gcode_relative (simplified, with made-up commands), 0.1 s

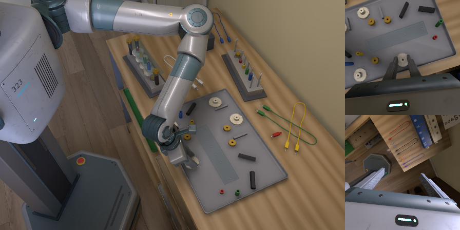R 332 -502 1227, 0 0 -100, 0 -100 0, 128. L 551 68 808, 37 20 -91, 48 -88 0, 32. Base. Camera 643 -458 1789, -17 57 -80, 97 26 -2

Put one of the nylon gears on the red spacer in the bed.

T2 G91 G1 X-0.3 Y-0.1 Z-0.3 A0.1 B0.1 C0.5 S0.0
